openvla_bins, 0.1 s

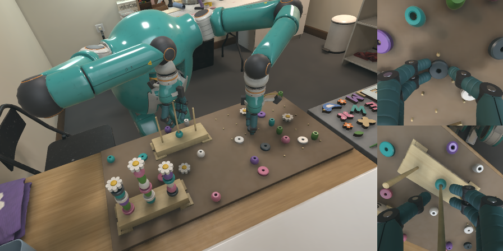R -43 -20 738, 10 74 66, 50 -61 61, 28, tips 0 -23 146, 12 22 147, -12 22 147. L 225 6 801, 12 75 65, -15 66 -73, 25, tips 0 21 145, 12 -22 146, -12 -22 146. Base. Camera 581, -12 -75 -65

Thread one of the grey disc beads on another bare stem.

127 121 122 128 128 128 56 128 128 128 128 128 128 128 128 128 128 128 128 128 128 128 22 128 128 128 128 128 128 128 128 128 128 128 128
